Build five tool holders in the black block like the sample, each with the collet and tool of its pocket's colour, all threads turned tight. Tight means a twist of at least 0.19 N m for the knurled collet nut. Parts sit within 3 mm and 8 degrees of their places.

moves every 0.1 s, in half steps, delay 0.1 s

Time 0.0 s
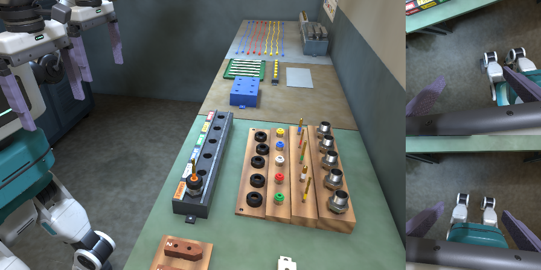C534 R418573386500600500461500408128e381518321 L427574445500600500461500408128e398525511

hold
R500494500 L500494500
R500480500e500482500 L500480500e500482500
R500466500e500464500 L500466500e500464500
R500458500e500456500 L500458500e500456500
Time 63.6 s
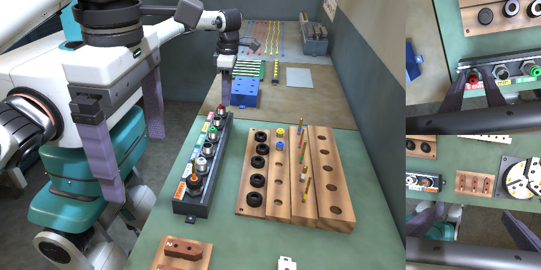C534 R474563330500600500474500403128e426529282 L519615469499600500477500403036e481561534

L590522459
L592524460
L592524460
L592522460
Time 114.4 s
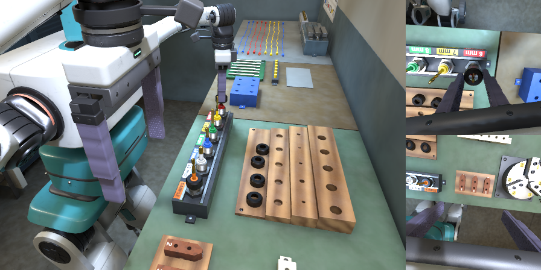C534 R474563330500600500474500403128e426529282 L513613472500600500497500600041e477560537

L500520500500486500500
L500516500500488500500
L501514498501488498500
L500514500500496500500
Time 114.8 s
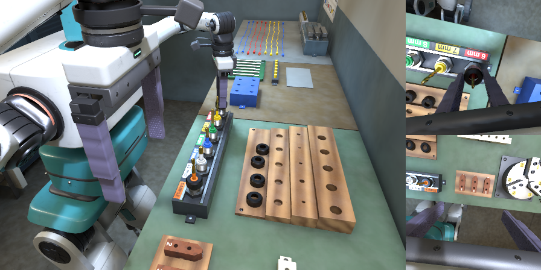C534 R474563330500600500474500403128e426529282 L513617472500600500488500599041e476561537

L500510500500538500500
L500502500500584500500
L500502500500606500500
L500502500500608500500e498496499
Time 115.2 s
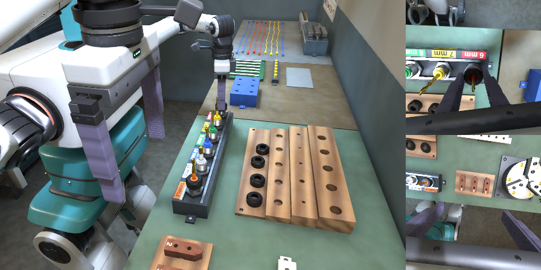C534 R474563330500600500474500403128e426529282 L513619472500600500515500599041e476562537

L500502500500608500500
L500502500500608500500
L500502500500608500500
L500502500501608498500
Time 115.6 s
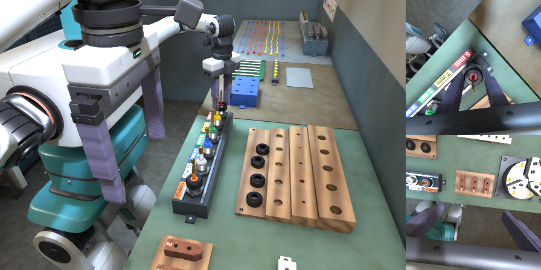C534 R474563330500600500474500403128e426529282 L513619472500600500582500557041e476561537

L500502500501608498500
L500502500500608500500
L500502500500610500500
L500502500500610500500
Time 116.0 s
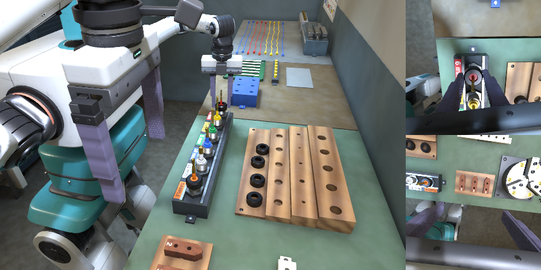C534 R474563330500600500474500403128e426529282 L513619472500600500598500480041e476562537

Re499500502 L500502500501608498500e500494500
L500502500501608498500
L500502500500608500500
L500502500500608500500
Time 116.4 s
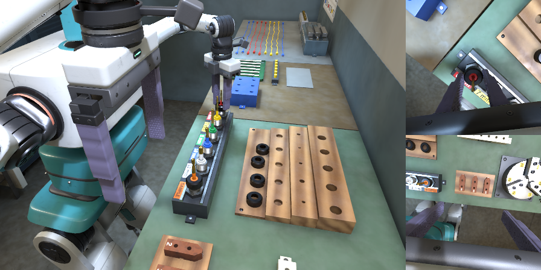C534 R474563330500600500474500403128e426529282 L513619472500600500552500415041e476561537

L500502500500608500500
L500502500500608500500
L500502500500608500500
L500502500500602500510
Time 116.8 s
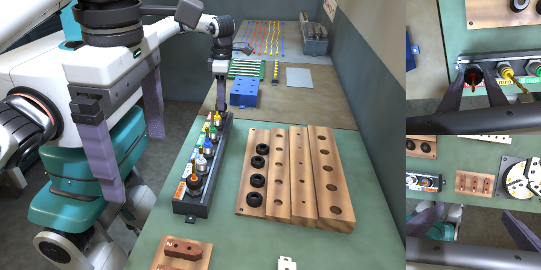C534 R474563330500600500474500403128e426529282 L513619472500600500474500403041e476561537

L500502500500564500509
hold
hold
hold
